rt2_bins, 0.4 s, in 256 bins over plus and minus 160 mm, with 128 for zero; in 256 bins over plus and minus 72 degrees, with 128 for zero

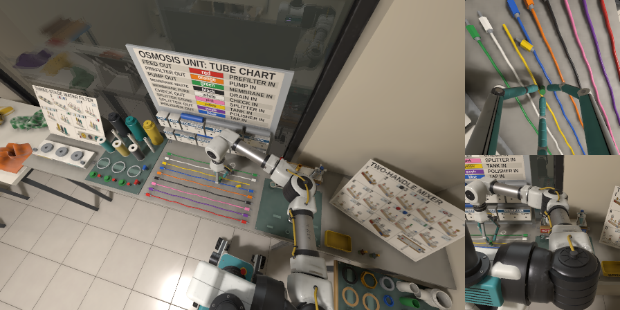R 462 235 29, 0 0 -100, -64 77 0, 23, tips 0 -18 200, 16 9 200, -16 9 199. Base. Camera 99 23 975, 47 18 -86, 36 -93 0

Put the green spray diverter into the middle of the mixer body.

0 128 128 127 128 128 128 223 128 130 128 126 127 128 130 127 128 128 128 128
